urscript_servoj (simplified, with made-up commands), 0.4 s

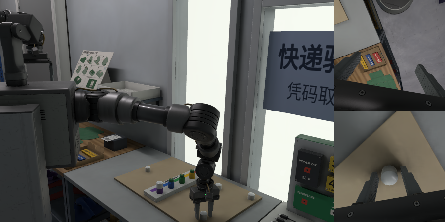R joints 89 126 -132 103 -48 -8 58, 20 -653 29, 0 0 -100, -9 100 0, 45. L joints 159 -5 -137 92 -28 66 -164, 456 28 541, 0 0 -100, 0 100 0, 110. Torso joints 806. Base. Camera -973 -303 737, 95 -19 -25, -19 -98 0
right: servoj([1.5602, 2.2025, -2.3112, 1.7972, -0.8343, -0.1462, 1.0112])
right: rq_move(151)
left: servoj([2.7748, -0.0826, -2.3922, 1.6139, -0.4872, 1.1580, -2.8596])
left: rq_move(0)
set_torso([0.806])
set_base([0.000, 0.000, 0.0000])

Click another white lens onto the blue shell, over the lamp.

right: servoj([1.5611, 2.2017, -2.3121, 1.7982, -0.8344, -0.1473, 1.0129])
right: rq_move(211)
set_base([0.000, 0.000, 0.0004])
